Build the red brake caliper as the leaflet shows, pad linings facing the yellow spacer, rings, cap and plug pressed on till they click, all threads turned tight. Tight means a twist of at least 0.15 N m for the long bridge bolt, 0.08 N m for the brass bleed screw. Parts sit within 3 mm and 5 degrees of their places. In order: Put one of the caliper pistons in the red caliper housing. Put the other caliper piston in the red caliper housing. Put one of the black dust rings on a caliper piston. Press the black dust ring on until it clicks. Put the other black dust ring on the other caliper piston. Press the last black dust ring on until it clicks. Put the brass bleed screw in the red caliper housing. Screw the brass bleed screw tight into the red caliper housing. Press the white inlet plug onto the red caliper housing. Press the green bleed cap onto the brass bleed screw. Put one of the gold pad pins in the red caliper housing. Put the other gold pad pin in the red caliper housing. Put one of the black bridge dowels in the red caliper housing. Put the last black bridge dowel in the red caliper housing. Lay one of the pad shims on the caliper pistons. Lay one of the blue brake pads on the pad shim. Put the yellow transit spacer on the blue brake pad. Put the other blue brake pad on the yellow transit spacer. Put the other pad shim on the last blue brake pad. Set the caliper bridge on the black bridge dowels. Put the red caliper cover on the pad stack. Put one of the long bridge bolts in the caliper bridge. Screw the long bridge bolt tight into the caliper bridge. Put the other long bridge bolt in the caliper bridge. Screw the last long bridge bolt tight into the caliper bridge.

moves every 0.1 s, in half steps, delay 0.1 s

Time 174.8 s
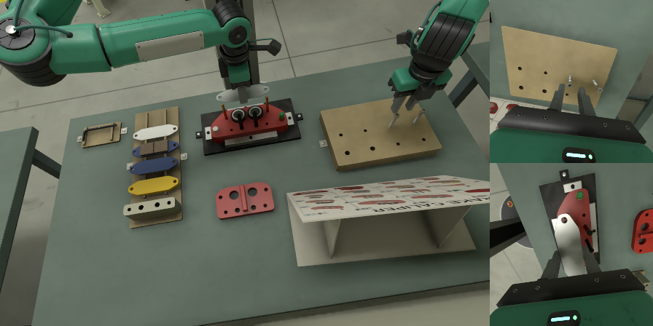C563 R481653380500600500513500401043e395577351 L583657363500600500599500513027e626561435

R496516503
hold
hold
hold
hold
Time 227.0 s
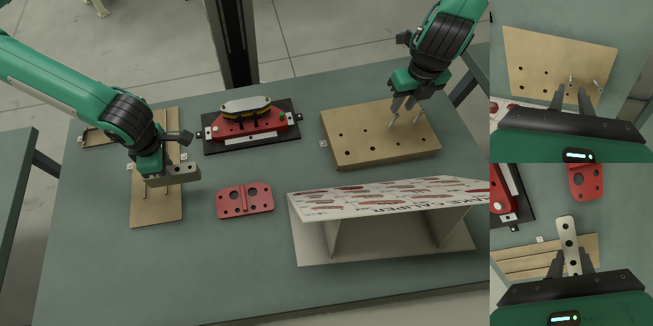C563 R438653329500600500513500401030e358565364 L583657363500600500599500513027e626561435

R575464568e540492474
R574466571
R574470571
R573472569
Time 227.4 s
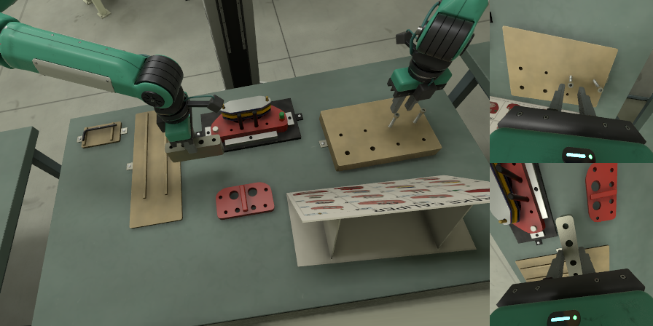C563 R454646343500600500513500401030e366564359 L583657363500600500599500513027e626561435

R575474568500502500500
R576476572
R576480572e576506470
R574486571e578504472
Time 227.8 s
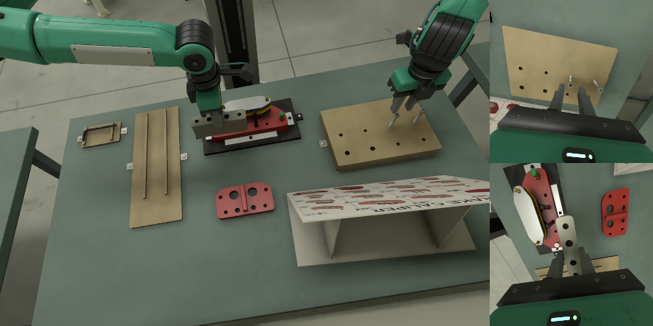C563 R468642356499600500512500401030e376565354 L583657363500600500599500513027e626561435

R564492563e571506477
R551498551e558512484
R533504532e543512491
R516508517e522508496
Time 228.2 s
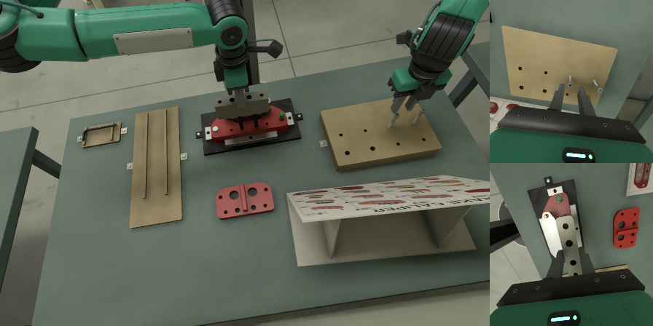C563 R482642369499600500512500401030e394567349 L583657363500600500599500513027e626561435

R504506507
hold
hold
hold
hold
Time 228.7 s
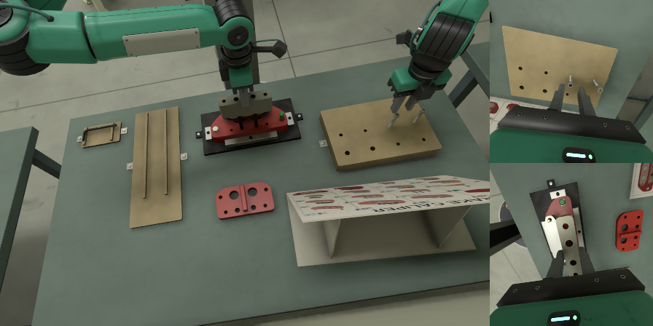C563 R483644370499600500512500401030e395568349 L583657363500600500599500513027e626561435

hold
R496496503
hold
hold
R496494501
hold
hold
R498496502
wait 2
R498500502
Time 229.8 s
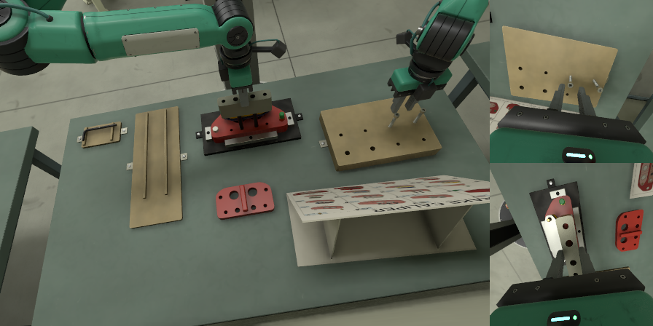C563 R483644369499600500512500401030e395568349 L583657363500600500599500513027e626561435

R498506500500500498500
R498508500
R498510500
R500512502
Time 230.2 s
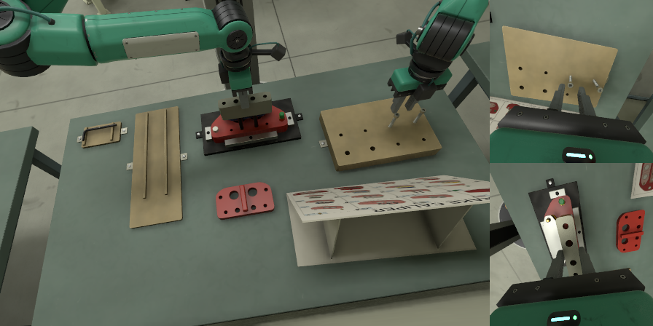C563 R483646369500600500512500401030e394569349 L583657363500600500599500513027e626561435

R498518502
R498530502
R498542500
R496546503500498500500
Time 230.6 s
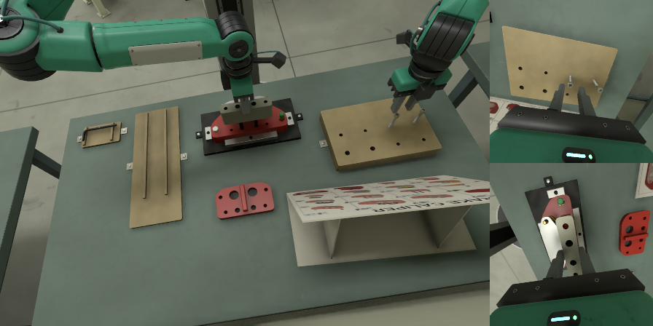C563 R483652369500600500512500401030e395572350 L583657363500600500599500513027e626561435

R498542502
R498530502
R498518500
hold
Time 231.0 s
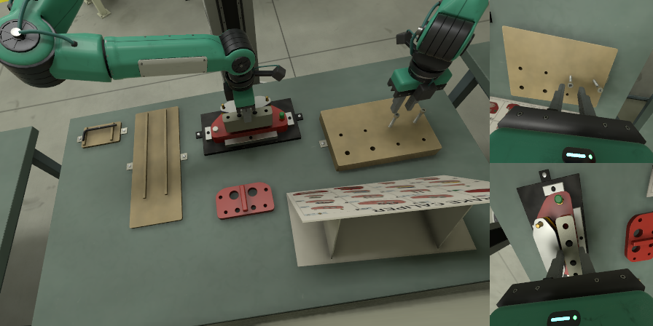C563 R483662369500600500513500401030e396578351 L583657363500600500599500513027e626561435

R498498502
hold
hold
R498498502500500500510
hold
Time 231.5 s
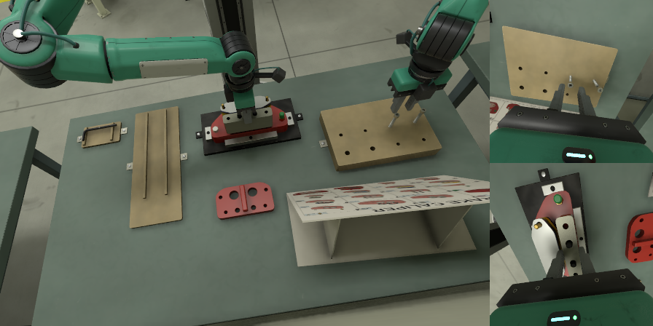C563 R483662369500600500513500401030e396579351 L583657363500600500599500513027e626561435

hold
hold
hold
hold
R496484501
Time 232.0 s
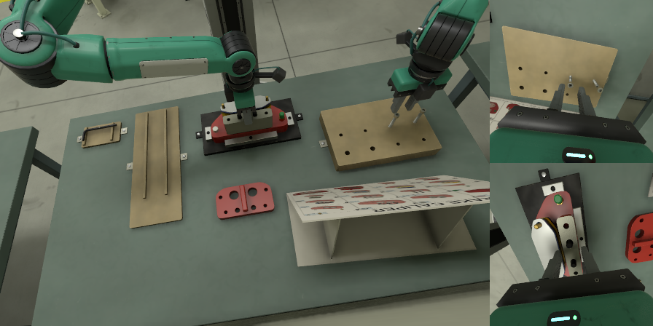C563 R483662369500600500513500401040e396579351 L583657363500600500599500513027e626561435

R498468498500496500500
R496458482500482500500
R494458460500466500492e493458493
R493474434500446500500e489458494
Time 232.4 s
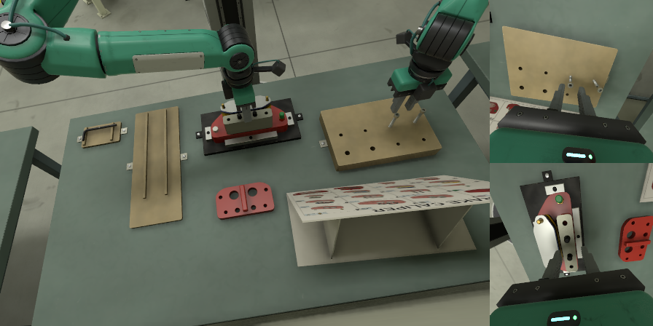C563 R482655366500600500522500403038e395575350 L583657363500600500599500513027e626561435

R491492414500428500500
R489510406500422500500
R489520404500418500500
R489528406500418500500
